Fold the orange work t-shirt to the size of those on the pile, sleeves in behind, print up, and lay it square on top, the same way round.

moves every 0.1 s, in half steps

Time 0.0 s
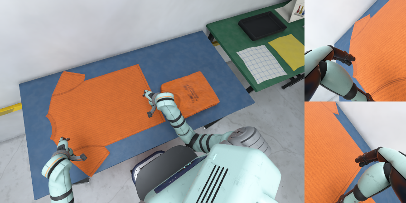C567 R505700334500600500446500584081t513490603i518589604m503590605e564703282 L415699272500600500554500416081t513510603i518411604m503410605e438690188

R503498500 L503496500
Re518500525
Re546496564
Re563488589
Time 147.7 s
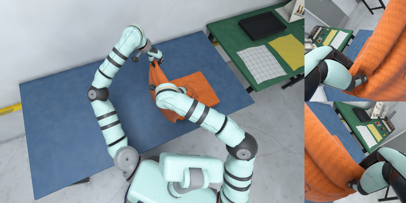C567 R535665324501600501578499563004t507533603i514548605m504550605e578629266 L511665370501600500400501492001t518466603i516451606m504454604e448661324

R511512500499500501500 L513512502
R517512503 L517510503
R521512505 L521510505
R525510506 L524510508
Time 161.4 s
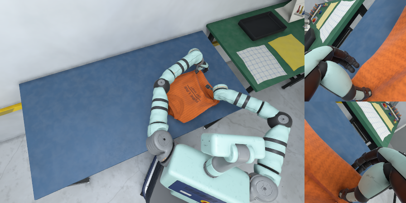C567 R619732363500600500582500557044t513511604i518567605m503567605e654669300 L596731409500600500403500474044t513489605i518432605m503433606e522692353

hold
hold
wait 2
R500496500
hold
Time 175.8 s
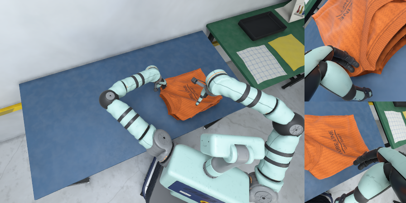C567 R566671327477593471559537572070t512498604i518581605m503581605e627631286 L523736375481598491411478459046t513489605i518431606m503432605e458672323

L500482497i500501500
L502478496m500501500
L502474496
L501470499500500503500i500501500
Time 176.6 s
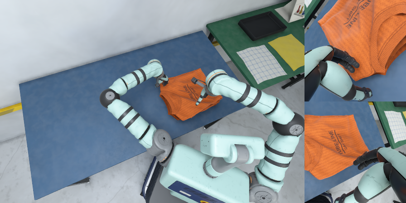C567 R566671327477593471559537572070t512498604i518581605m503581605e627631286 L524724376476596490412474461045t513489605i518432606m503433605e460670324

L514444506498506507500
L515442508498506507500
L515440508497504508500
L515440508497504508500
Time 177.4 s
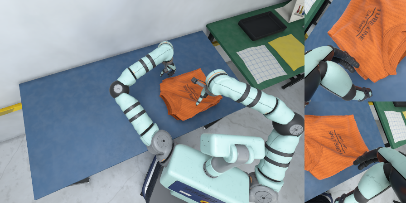C567 R566671327477593471559537572070t512498604i518581605m503581605e627631286 L530700380465593488413463469044t513489605i518432606m503433605e471667334

L513448507498504507500
L513450507498504507500
L511454506
L511456506498502504500
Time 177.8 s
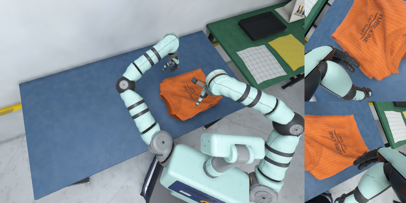C567 R566671327477593471559537572070t512498604i518581605m503581605e627631286 L532689382460591487413459472044t513489605i518432606m503433605e477663338

L508460506498502504500
L506470503501502504500
L504484499
hold
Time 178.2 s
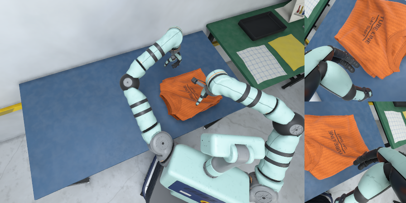C567 R566671327477593471559537572070t512498604i518581605m503581605e627631286 L533683384458590488414456473044t513489605i518432606m503433605e482660339

L500498497500500500500
hold
R503506494 L503502503
R506520489503498500500 L504512510502498496500
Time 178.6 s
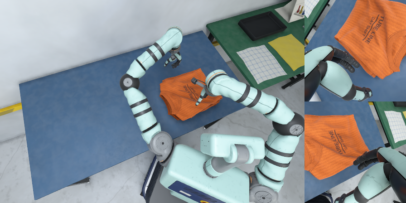C567 R566671327477593471559537572070t512498604i518581605m503581605e627631286 L533684384458590487414456473044t513489605i518432606m503433605e482661339

R510530488504498499500i500499500m500499500 L507522516503498494500t500501500i500499500m500499500
R509536486504498496500 L506528521503498494500
R509542483504498496500t501502500 L505532523503496492500t500502500i500498500m500498500
R509544483504498496500t501507501i500497501m500498500 L505534523505496490500
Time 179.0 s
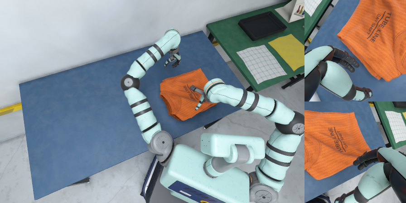C567 R568680325479594474558533574069t512499604i518580605m503580605e631633287 L534691389463592488413461471046t513490605i518431606m503432605e481665341

R510548482504498496500t500501500i499500500m500499500 L506536524505496490500t500502500i500498500m500498500e500516506
R512552483506498497500t500505500i500496500m500498500 L508538526505496490500m500498500e500518506
R513554482506498497500t500500499i500501499m500498500 L508540526505496490500t500502500i500498500m500498500
R512554483506498495500t500502500i500501500e511524517 L508542526505496487500m500498500
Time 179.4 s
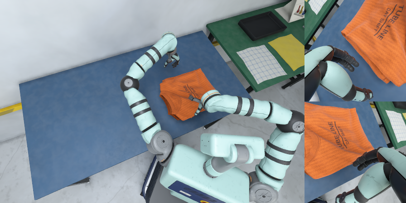C567 R570692321482596478558528576062t513503605i518577606m503578605e635636289 L536700396470595489411468467050t513492605i518429606m503430605e481669342

R510556485506498495500t500507500i500496500m500496500 L506544524505496487500t500502500i500498500m500498500
R509558483506498495500t500499500i500497500m500498500 L505544523506494489500
R509556483507498496500t499500500i500501500m500499500 L505544520506494489500t500502500i500498500m500498500
R509556486507498496500t500497500i500500499m500499500 L505546517506496486500
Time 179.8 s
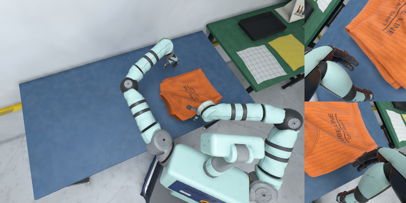C567 R572706319486598483558522579058t513505605i518576606m503575605e636641292 L537711402479598492410478462054t513494605i518427606m503428605e480675342

R507558487506498495500t500501500i500499500e497530523 L507546513506496486500t500503500i500498500m500498500
R505556490506498495500t500506500i500495500m500498500 L505544511505496487500m500498500
R504554493506498495500t500502500i500497500m500498500 L505542509505496490500t500503500i500498500m500498500
R506554495504498496500t500504500i500496500m500498500 L506542503505496490500
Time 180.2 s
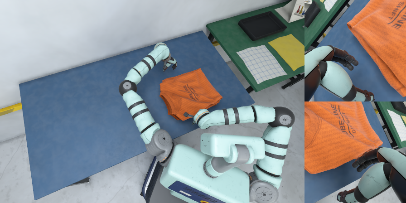C567 R573719317491599487557516580054t513508605i518573605m503574605e633646296 L539722405489599495410487459058t512496605i518426606m503425605e478680342

R504552493t500499500i500499500m500498500 L506542500503496492500t500502500i500498500m500498500
R504548496t500503500i500498500e501540521 L504540502503498494500
R503546497t500500499i500499500m500498500 L507538502503498494500t500502500i500498500m500498500
R503544497501500501500t500503500i500497500m500499500 L506536500503498494500m500498500
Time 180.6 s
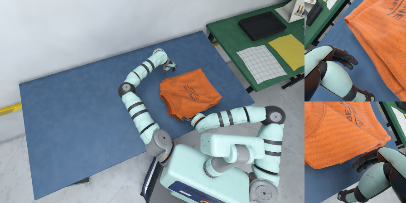C567 R574731317491599488557515581050t513509605i518571605m503572605e632653300 L540732406494600496410493457062t512498605i518424606m503424605e476685342

R502542496t500500499i500499500m500498500 L503532500504498496500t500502500i500498500m500498500
R502538496t500500501 L501530499504498496500
R503534497t500501500i500499500m500499500 L503528497502498496500t500502500i499498500m500498500
R503530497t500501500m500498500 L503526497502498496500
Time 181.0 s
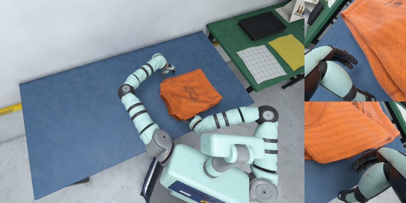C567 R574740317491599488557515581048t513509605i518570605m503570605e631659303 L541739407498600498411497455066t512500605i518422606m503422605e475689341

R503526497m500499500 L501524499t500502500i500498500m500498500
R500524497t500506500i500496500m500497500 L501520499503500497500
R500516497t500502500i500499500m500499500 L502512496
Rt500499500m500499500 L502502496
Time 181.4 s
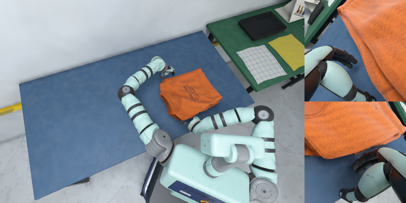C567 R574746317491599488557515581042t513513604i518567605m503568605e630663304 L541745407500600500411500455070t512502605i518420606m503420605e475692341

Rt500498500
hold
hold
R500498500 L502496496
R498498504 L503496492
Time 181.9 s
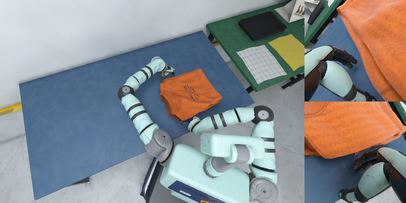C567 R574746317491599488557515581044t513511604i518568605m503568605e630663304 L541745407500600500411500455070t512502605i518420606m503420605e475692341

R500498506 L505496490
R497496506 L505496490
R497496506500500500500e503510503 L505496490
R498496507e503512503 L503496489
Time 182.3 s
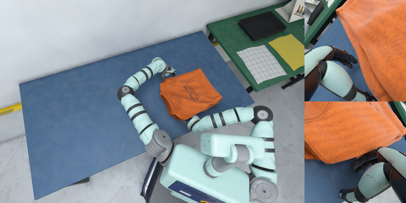C567 R574746319491599488557515581044t513511604i518568605m503568605e630664305 L542745405500600500411500455070t512502605i518420606m503420605e474691340

R498498507e503510503 L503496489
R497498506e500510503 L506496489
R498496504 L506496489
R500496506 L505494490
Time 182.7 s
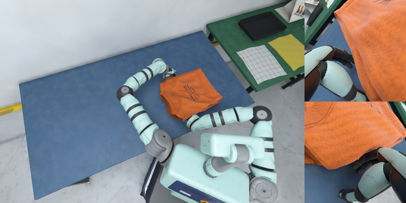C567 R573746321491599488557515581044t513511604i518568605m503568605e630665305 L543745403500600500411500455070t512502605i518420606m503420605e473691340

R497498506 L505496490
R497498506 L506496489
R498496507 L506496489
R498496507 L505496490
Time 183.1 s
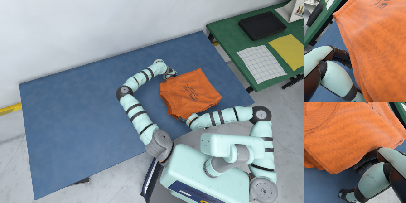C567 R572746322491599488557515581044t513511604i517567605m503568605e629666305 L544745401500600500411500455070t512502605i518420606m503420605e473690340

R497498506 L505496490
R497498506 L503496489
R497498508 L503496489
R498498510 L505498490
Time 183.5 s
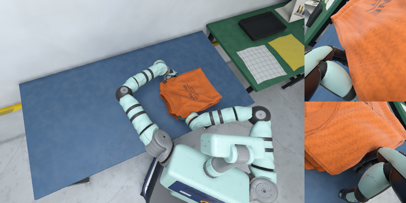C567 R572746324491599488557515581043t513511604i517566605m503568605e629666305 L544744400500600500411500455070t511502605i518420606m503420605e472690339

R502498496i502503500 L500498500t502500500
Ri502505500 Lt504501500
Ri502504500 L501496499
Lt503500500
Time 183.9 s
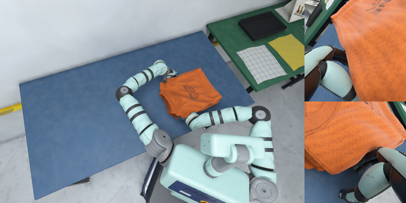C567 R572746324491599488557515581044t513511604i518568605m503568605e629666305 L544744400500600500411500455070t512502605i518420606m503420605e472690339

Li500499499
hold
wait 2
R504496493 L498496504
R507496487 L495496510
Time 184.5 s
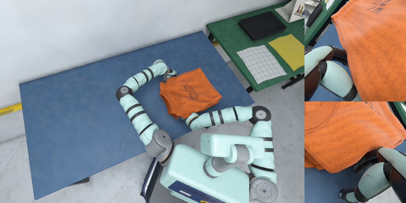C567 R572746323491599488557515581045t513511604i518569605m503568605e629666305 L544744401500600500411500455070t514502605i518419605m503420605e473690340

R509496486 L494496511i500500501
R509494483i499499500 L494494511t499500500
R509494483499500499500i499498500 L493492513
R508494485 L494492511i500501500
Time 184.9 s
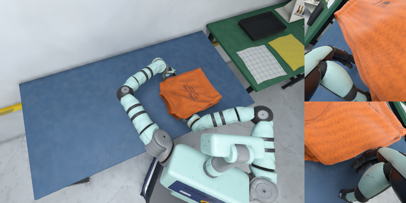C567 R574745320491599487557515581045t513511604i518568605m503568605e630664305 L542744404500600500411500455071t514502605i518419606m503420605e474691340

R506492486 L495492510t499500500
R506490489 L497492508
R503490492 L498490504
R502486493 L500486500
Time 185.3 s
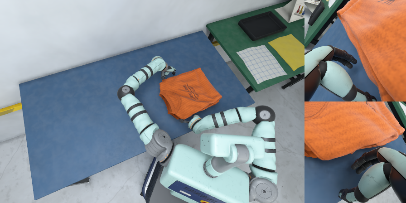C567 R575744318491599487557515581044t513511604i518568605m503568605e631662304 L541743406500600500411500455070t513502605i518419605m503420605e475691341

R502476496 L499476499500500503500
R500466497499498501500 L497466497497500506500
R499456496 L497456497497502506500
R500448494499500501500 L497448497498502504500
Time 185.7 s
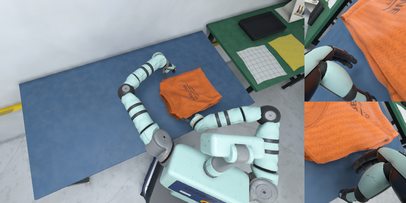C567 R575736318491599487556516581044t513511604i518568605m503568605e632657302 L541735406497600498410496456070t513502605i518419605m503420605e475688341

R499442496e512472486 L496442496498502504500
R499438496497500500500t500497500i500502500m500502500e512474486 L496440496497502506500t500501500i500499500m500498500
R499436496 L496438496497502506500
R497438497499500501500i500503500 L497438494497502506500t500502500i500498500
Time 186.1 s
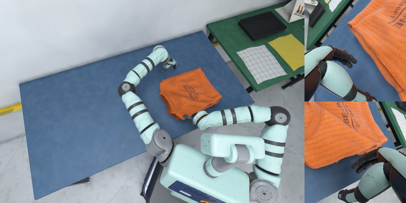C567 R574723317491598485556518581048t513509604i518569605m503570605e634649298 L539723406493600496410492457072t513503605i518418605m503418605e476683342

R497440497497502503500t500497500i500503500m500503500 L496440493498502507500t500501500i500499500
R497442497497504503500 L496442493497504508500t500501500i500499500m500498500
R499444499496504504500t500496500i500504500m500504500 L497444491495504510500t500501500i500499500
R497446500496504504500t500498500i500502500m500502500e509486489 L497444489497504511500t500502500i500498500
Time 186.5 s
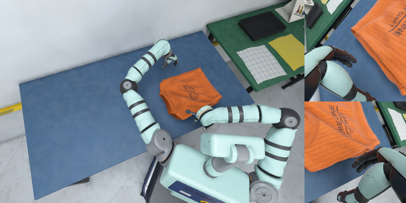C567 R573710318487598483558521579054t512506604i518573605m503573605e636642294 L538711405486599494410485460076t513505605i518417605m503417605e479678343

R497446500496504504500t500495500i500504500m500504500 L498444486497504511500
R497444500494504503500t500497500i500502500m500502500 L498444483495506510500i500499500m500498500
R496444501496504504500t500495500i500505500m500505500 L498444480495506510500t500501500
R496446501496506504500t500498500i500502500m500502500 L498444477498504510500t500501500i500499500
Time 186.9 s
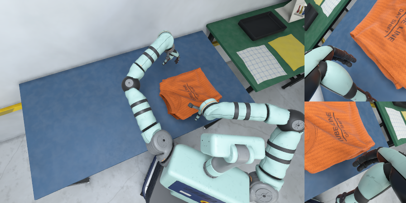C567 R572698318484597480560526576062t512502605i518577605m503577605e636637290 L537699401479597492410477464079t513507604i518415605m503415605e482672343

R497446503494506505500t500495500i500505500m500505500 L499446476498504510500
R496446504496504504500t500497500i500502500m500503500 L499446476495504510500t500501500i500498500m501498500
R496448504496504504500t500495500i500505500m500505500e493492493 L499446476495504510500
R496450504496504504500t500497500i500503500m500503500 L499448473495504510500t500502500i500499500m500498500
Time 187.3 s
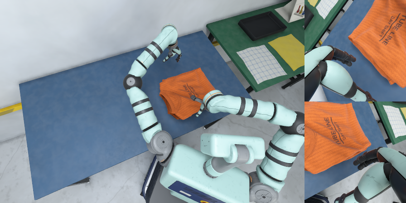C567 R571687320480595476561531572072t512497605i518581605m503581606e635633287 L536687396471595490410470468081t513508604i518413605m504413605e485666343

R496450504496504504500t500495500i500505500m500505500 L499450473497504508500
R494450505497504503500t500497500m500503500 L499448473497504508500t500502499i500498499m500498500
R494452503497504503500t500496499i500504499m500505499 L498450472497504508500
R494454503497502503500m500503500 L499452473497502508500t500501500m500499500
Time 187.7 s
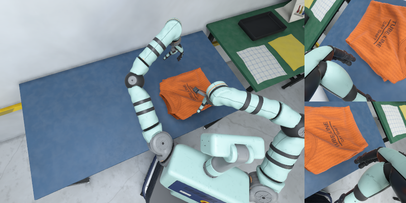C567 R569677321477594474563535570081t512493604i518586605m503586605e633630283 L535677391465593489411464471081t513509603i518412604m504411605e487660342

R496458504497502503500t501496499i500504499m500505500e489500503 L498456474497502508500t500501500i500498500m500499500
R496462504497504503500e494520522 L499460476498504507500t500501500
R499476501e499524525 L502474484498502504500
hold
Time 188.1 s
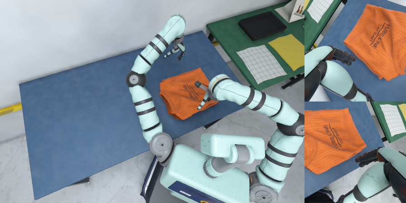C567 R568670322475593473563537568081t513489603i518590604m503590605e631631286 L535671387461591488413459473081t513511603i518412605m503411605e489655341

hold
hold
hold
hold
R502498496
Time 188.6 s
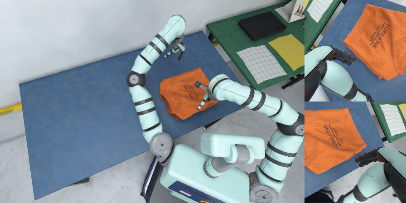C567 R568671322475593473563537568081t513489603i518589604m503590605e631632286 L535671387461591488413459473081t513511603i518412605m503411605e489655341

L502498496
Re501510510
hold
L502496496
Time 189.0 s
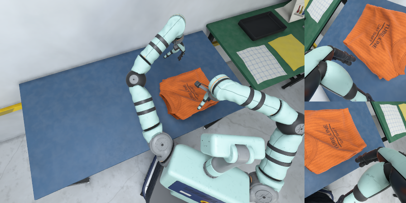C567 R568671322475593473563537568081t513489603i518589604m503590605e632633287 L535671387461591488413459473081t513511603i518412605m503411605e489655340

hold
R507504502 L508502500
R519514512501502499500e510504502 L521512505500500497500
R531522521503504497500t500503501i500498501m500499500e514504500 L534522509502498496500t500497501i500502501m500501500
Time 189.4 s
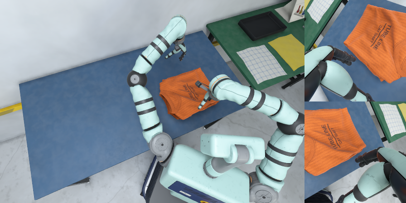C567 R571673324476593474564536568081t513489603i518589604m503590605e633633287 L538673388463592488412461473081t513511603i518412605m503411605e490656341

R533526524503504497500t500507502i500495501m500497500 L539526512503498494500t500493502i500504501m500502500
R535530528504504496500t499500500i500499500m501500500 L542528513504500493500t500499500i500501500m500501500
R536532529506504495500t500508502i500495501m500496500 L543530514503498492500t500494501i500504501m500503500
R539534529504504493500t500501500i500499500m500498500 L545532515502498493500t500499500i500500499m500502500
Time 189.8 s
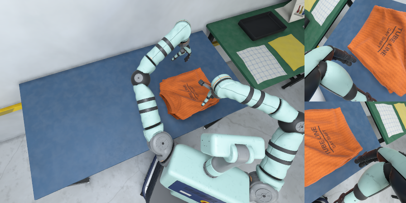C567 R579681331478595477568532566079t513495605i518585605m503587605e637636289 L548680392467594489411465471078t513505605i518416606m503413605e494660345

R539534529504506493500t500503501i500497501m500499500 L545532515504498493500t500496501i500502500m500501500
R540536531506506495500t500507501i500494501m500499500 L548534516504498493500t500492501i500504500m500502500
R542538532506506495500t500501500i500498500m500496500e525538521 L548536516503498492500t500499500i500501500m500501500
R542538532506506495500t500505501i500496501m500497500 L548536516505498490500t500495501i500504501m500503500
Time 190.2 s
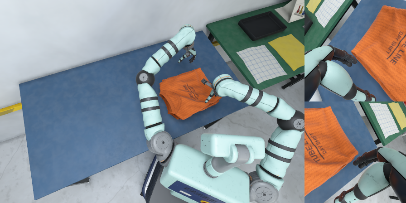C567 R588690339481596481572526564071t513499606i518580606m503584605e642642292 L558689397473596491409471469071t513501605i518419606m504415605e499665348

R540538531506506495500t500497499i500501499m500499500 L548536516505498490500t500502499i500501500
R539538529507506493500t500501499i500498499m500495500 L546538514505498490500t500499499i500502500m500505500e524522511
R539538529507506493500t500500499 L546538514505498490500m500505500
R537538528506506492500t500502499i500497500 L543536514505498490500t500498499i500502499m500505500
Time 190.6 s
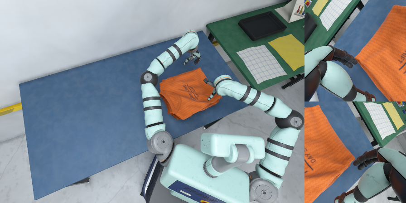C567 R596699347485598486576520562067t513500605i518579605m503580605e646649295 L569698401480598493408478467067t513500604i518421606m504420605e504670350

R537538528506506492500t500501500i500497500m500499500 L541536514505498490500t500497500i500501500m500501500
R535538525507508493500t500511501i500491501m500496500 L539538512505498490500t500489500i500507500m500504500
R530536524507508493500t499502500i500498500m500498500 L538538511503498489500t500498500i500503500m500504500
R529534522507506493500t499503500i500498500m500495500 L534534509505498487500t500493500i500505500m500503500
